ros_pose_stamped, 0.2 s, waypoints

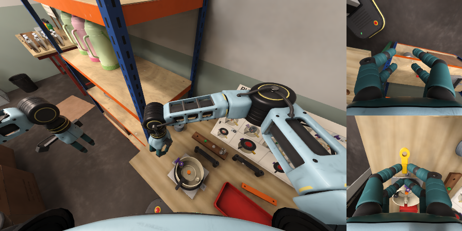R 346 50 103, -3 -3 -100, 79 -61 -1, 8, tips 19 -11 131, 19 13 131, -19 6 130, -19 -7 130. L 357 386 126, 0 0 -100, 49 87 0, 32, tips 19 24 131, 19 -24 131, -19 -24 131, -19 24 131. Base. Camera 130 2 598, 64 0 -77, 0 -100 0
right_pose: {position: {x: 0.3455, y: 0.0502, z: 0.1026}, orientation: {x: 0.896, y: 0.443, z: -0.018, w: 0.006}}
right_gripper: {position: 0.0079}
right_thumb: {thumb_x: 0.0185, thumb_y: -0.0110, thumb_z: 0.1312}
right_index: {index_x: 0.0186, index_y: 0.0131, index_z: 0.1314}
right_middle: {middle_x: -0.0186, middle_y: 0.0060, middle_z: 0.1304}
right_ring: {ring_x: -0.0186, ring_y: -0.0066, ring_z: 0.1305}
left_pose: {position: {x: 0.3566, y: 0.3865, z: 0.1260}, orientation: {x: 0.251, y: 0.968, z: -0.001, w: 0.001}}
left_gripper: {position: 0.0321}
left_thumb: {thumb_x: 0.0185, thumb_y: 0.0241, thumb_z: 0.1311}
left_index: {index_x: 0.0186, index_y: -0.0242, index_z: 0.1312}
left_middle: {middle_x: -0.0186, middle_y: -0.0237, middle_z: 0.1308}
left_ring: {ring_x: -0.0186, ring_y: 0.0241, ring_z: 0.1308}
base: {forward: 0.0000, left: 0.0000, turn_left: 0.000}

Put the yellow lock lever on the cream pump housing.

right_pose: {position: {x: 0.3474, y: 0.0483, z: 0.1051}, orientation: {x: 0.893, y: 0.450, z: -0.020, w: 0.007}}
right_gripper: {position: 0.0000}
right_thumb: {thumb_x: 0.0185, thumb_y: -0.0073, thumb_z: 0.1300}
right_index: {index_x: 0.0186, index_y: 0.0055, index_z: 0.1288}
right_middle: {middle_x: -0.0186, middle_y: 0.0008, middle_z: 0.1287}
right_ring: {ring_x: -0.0186, ring_y: -0.0020, ring_z: 0.1285}
left_pose: {position: {x: 0.3566, y: 0.3867, z: 0.1259}, orientation: {x: 0.251, y: 0.968, z: -0.001, w: 0.002}}
left_gripper: {position: 0.0318}
left_thumb: {thumb_x: 0.0185, thumb_y: 0.0238, thumb_z: 0.1311}
left_index: {index_x: 0.0186, index_y: -0.0240, index_z: 0.1311}
left_middle: {middle_x: -0.0186, middle_y: -0.0237, middle_z: 0.1307}
base: {forward: -0.0001, left: 0.0000, turn_left: 0.000}
